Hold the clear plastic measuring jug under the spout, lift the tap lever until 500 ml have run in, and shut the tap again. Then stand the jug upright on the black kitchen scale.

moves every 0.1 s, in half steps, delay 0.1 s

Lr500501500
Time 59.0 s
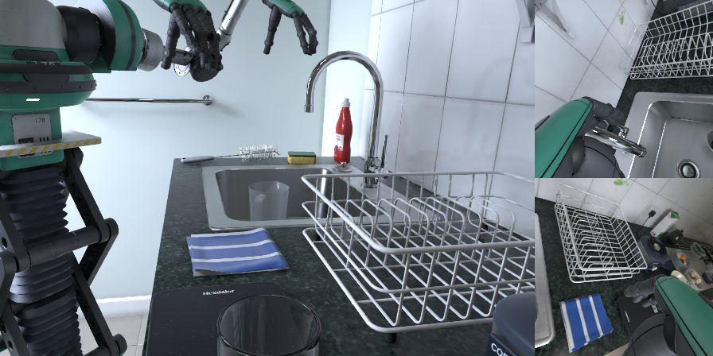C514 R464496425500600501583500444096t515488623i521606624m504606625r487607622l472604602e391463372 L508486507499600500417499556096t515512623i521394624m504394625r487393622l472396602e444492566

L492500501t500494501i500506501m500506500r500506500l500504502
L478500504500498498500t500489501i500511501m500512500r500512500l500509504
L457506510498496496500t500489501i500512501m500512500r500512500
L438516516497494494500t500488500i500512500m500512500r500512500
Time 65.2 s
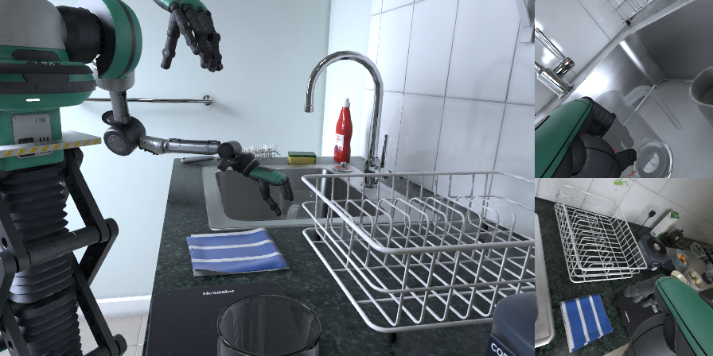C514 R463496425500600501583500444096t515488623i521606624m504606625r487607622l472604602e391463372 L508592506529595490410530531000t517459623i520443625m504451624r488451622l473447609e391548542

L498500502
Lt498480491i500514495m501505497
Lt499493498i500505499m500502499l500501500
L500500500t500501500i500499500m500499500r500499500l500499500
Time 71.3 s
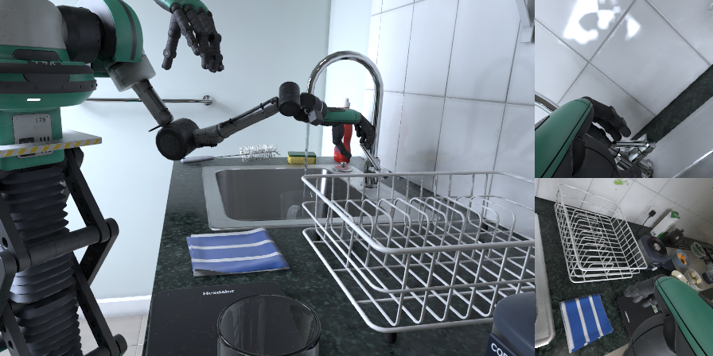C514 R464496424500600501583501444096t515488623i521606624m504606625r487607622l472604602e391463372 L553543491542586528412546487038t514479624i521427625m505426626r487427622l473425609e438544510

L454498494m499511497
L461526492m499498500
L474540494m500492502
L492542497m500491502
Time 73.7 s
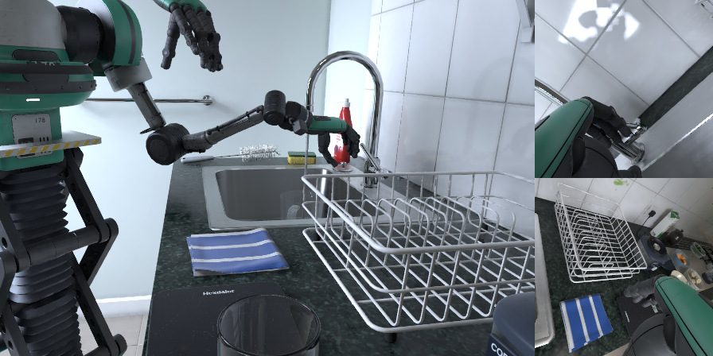C514 R464496424500600501583500444096t515488623i521606624m504606625r487607622l472604602e391463372 L545550490541587528412546487037t515479624i521427625m504427625r487427622l473425609e432547511

hold
hold
hold
hold
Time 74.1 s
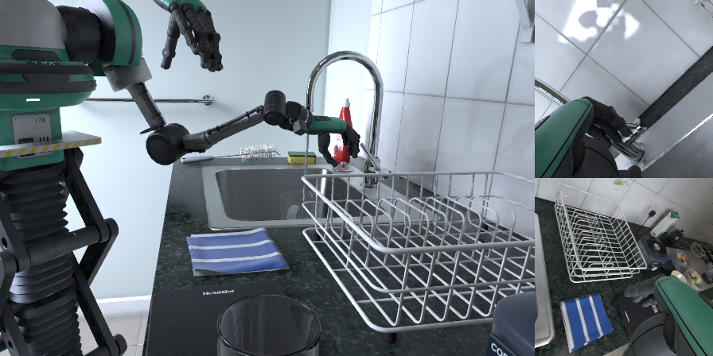C514 R464496424500600501583500444096t515488623i521606624m504606625r487607622l472604602e391463372 L545550490541587528412546487037t515479624i521427625m504427625r487427622l473425609e432547511

hold
hold
hold
hold
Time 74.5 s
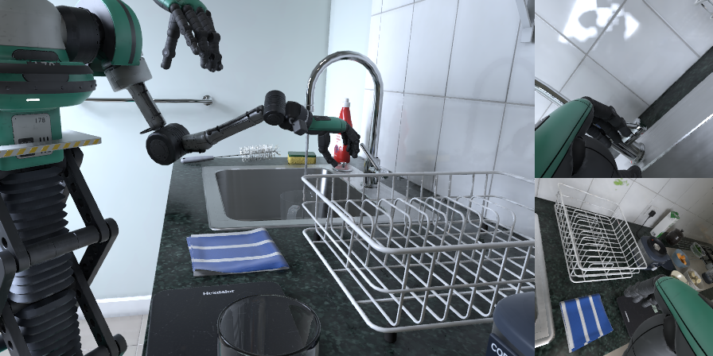C514 R464496424500600501583500444096t515488623i521606624m504606625r487607622l472604602e391463372 L545550490541587528412546487037t515479624i521427625m504427625r487427622l473425609e432547511

hold
hold
hold
hold
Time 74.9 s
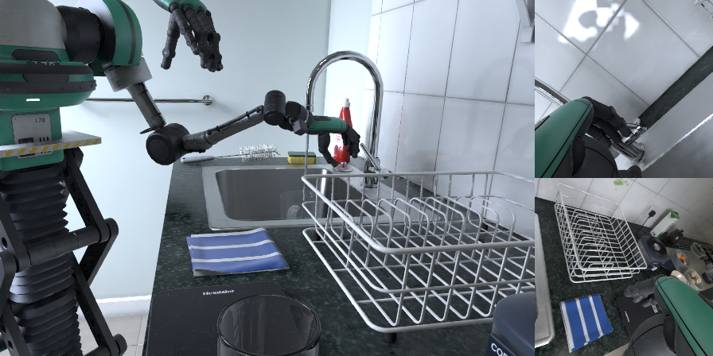C514 R464496424500600501583500444096t515488623i521606624m504606625r487607622l472604602e391463372 L545550490541587528412546487037t515479624i521427625m504427625r487427622l473425609e432547511

hold
hold
hold
hold
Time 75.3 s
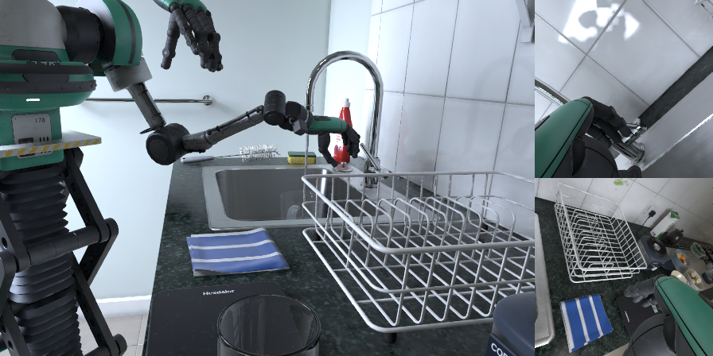C514 R464496424500600501583500444096t515488623i521606624m504606625r487607622l472604602e391463372 L545550490541587528412546487037t515479624i521427625m504427625r487427622l473425609e432547511

hold
hold
hold
hold
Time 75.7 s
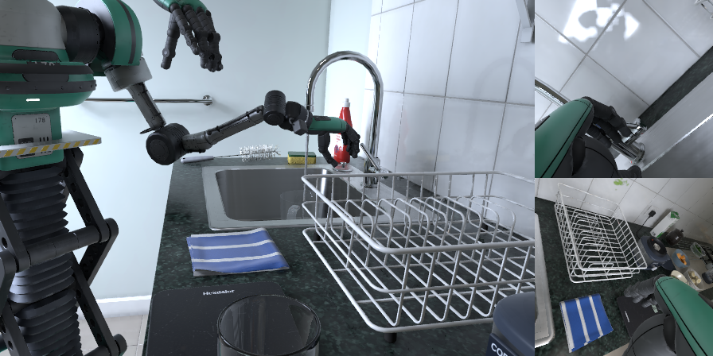C514 R464496424500600501583500444096t515488623i521606624m504606625r487607622l472604602e391463372 L545550490541587528412546487037t515479624i521427625m504427625r487427622l473425609e432547511

hold
hold
hold
hold
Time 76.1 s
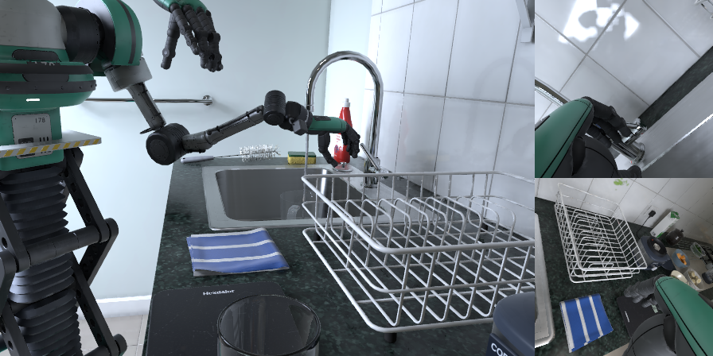C514 R464496424500600501583500444096t515488623i521606624m504606625r487607622l472604602e391463372 L545550490541587528412546487037t515479624i521427625m504427625r487427622l473425609e432547511

hold
hold
hold
hold
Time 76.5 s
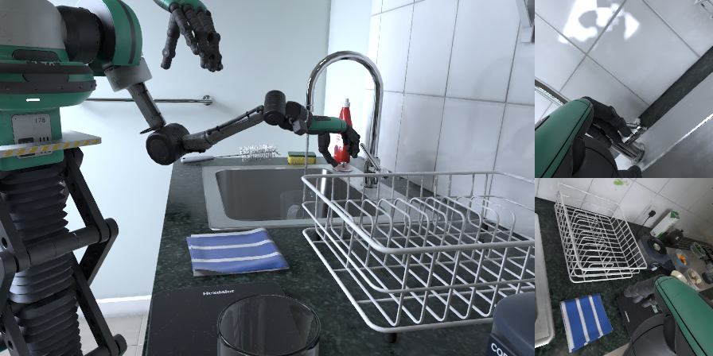C514 R464496424500600501583500444096t515488623i521606624m504606625r487607622l472604602e391463372 L545550490541587528412546487037t515479624i521427625m504427625r487427622l473425609e432547511

hold
hold
hold
hold
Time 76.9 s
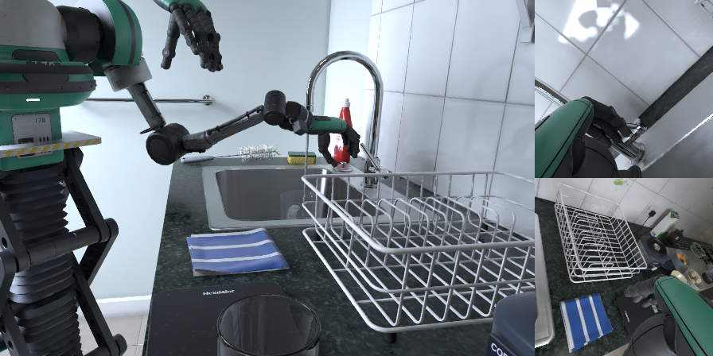C514 R464496424500600501583500444096t515488623i521606624m504606625r487607622l472604602e391463372 L545550490541587528412546487037t515479624i521427625m504427625r487427622l473425609e432547511

hold
hold
L502498500
L508496503
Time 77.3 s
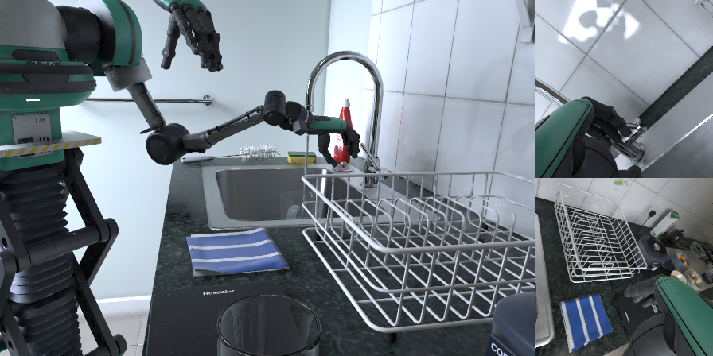C514 R464496424500600501583500444096t515488623i521606624m504606625r487607622l472604602e391463372 L545550490541587528412546487037t515479624i521427625m504427625r487427622l473425609e432547511

L518490506
L531486507
L541482510
L551480513
